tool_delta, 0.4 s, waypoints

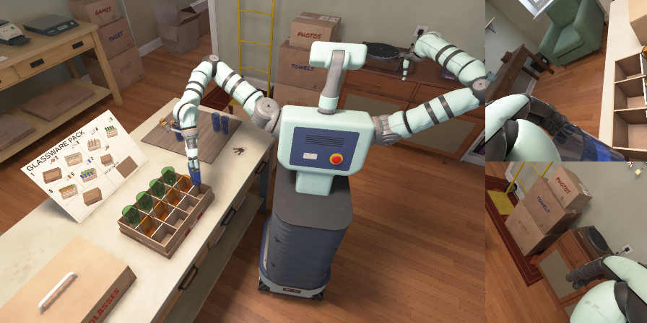R 710 614 1153, 0 100 0, 16 0 99, 81, tips 13 -10 103, 18 89 104, 3 90 105. L -195 754 721, 0 100 0, -29 0 96, 36, tips 13 -14 104, 18 -63 105, 4 -62 105. Base. Camera 1768, -1 71 70, 100 1 0

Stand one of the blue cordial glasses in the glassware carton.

R500500500500500500500 L500500515500500500485t502481496i499514497m500508498 B500500500
